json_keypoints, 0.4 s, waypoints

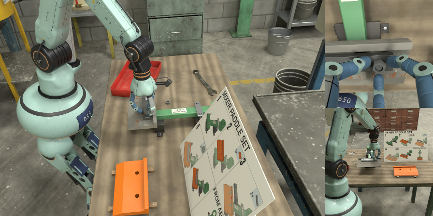R 392 -99 123, 1 1 -100, -25 -97 -1, 29, tips 0 -23 147, 20 11 147, -20 11 147. Base. Camera 683 -880 783, -22 75 -62, 97 24 -4
{"arm": {"points": [390.7, -100.2, 243.0, 397.8, -75.0, 123.3, 385.5, -122.8, 122.7], "thumb": [0.0, -22.7, 146.6], "index": [19.7, 11.3, 146.6], "middle": [-19.8, 10.9, 146.7]}, "base": [0.0, 0.0, 0.000]}

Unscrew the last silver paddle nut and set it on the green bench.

{"arm": {"points": [390.3, -99.7, 243.1, 411.9, -84.5, 123.4, 371.4, -113.6, 122.9], "thumb": [0.0, -22.8, 146.6], "index": [19.9, 11.5, 146.7], "middle": [-20.4, 11.7, 146.8]}}
